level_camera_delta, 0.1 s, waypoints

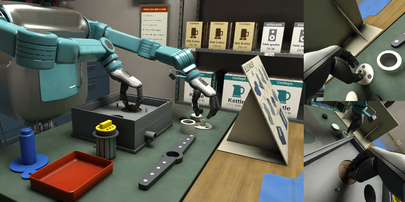R -68 263 890, 0 100 0, 95 0 -30, 11, tips 15 34 124, 24 61 126, 6 58 125. L 204 296 923, 0 100 0, -88 0 47, 29, tips 15 -25 125, 24 -68 125, 7 -69 125. Base. Camera 348, 1 26 96, 100 -3 0

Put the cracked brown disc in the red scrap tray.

R501485499500500500489t503526490i498486495m499491495 L500500500500500500501t500500500i499500499m500499499 B500500500
